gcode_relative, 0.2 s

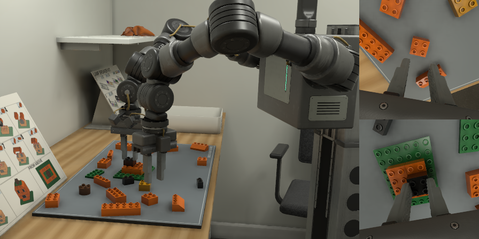R 598 -14 847, 1 0 -100, 92 -40 1, 25. L 550 250 866, 0 0 -100, -85 -53 0, 30. Base. Camera 668 1331 1242, -16 -97 -20, -99 16 2

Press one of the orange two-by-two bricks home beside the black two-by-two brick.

T1 G91 G1 X-0.5 Y-0.2 Z0.1 A-0.1 B0.1 C0.0 S0.0
T2 G91 G1 X0.0 Y-0.5 Z-0.9
